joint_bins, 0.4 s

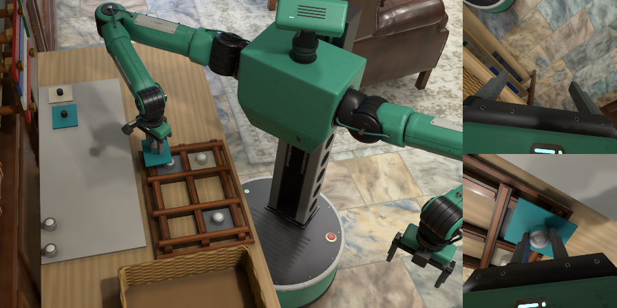R joints 104 77 -110 139 -90 85 68, 360 -321 873, -5 -1 -100, -11 -99 1, 34. L joints 3 104 11 106 108 -99 19, 438 537 1059, 0 0 -100, 0 100 0, 110. Torso joints 542. Base. Camera 1282 514 2195, -58 -35 -74, -56 83 5

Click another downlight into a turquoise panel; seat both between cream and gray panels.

123 61 133 129 137 114 192 0 128 129 128 128 129 127 128 255 126 128 128 128
